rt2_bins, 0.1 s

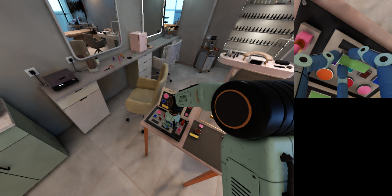R 457 198 67, 1 2 -100, 27 96 2, 17, tips 0 -13 144, 16 9 145, -16 8 145. Base. Camera 51 236 689, 69 22 -69, 31 -95 0

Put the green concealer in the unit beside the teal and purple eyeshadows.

0 128 128 121 128 128 128 252 128 128 128 128 128 128 128 128 128 128 128 128
